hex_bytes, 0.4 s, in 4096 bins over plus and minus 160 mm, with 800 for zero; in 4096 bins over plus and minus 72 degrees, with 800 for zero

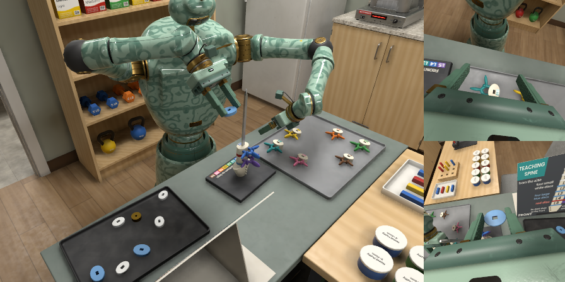R 42 413 729, 56 66 -51, -68 0 -74, 45. L 223 657 1016, -46 73 50, 74 0 67, 102. Base. Camera 1503, -1 58 81, 100 1 0

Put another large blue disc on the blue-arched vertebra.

9173F36D77E477A81EADA800800800800800800123800800800
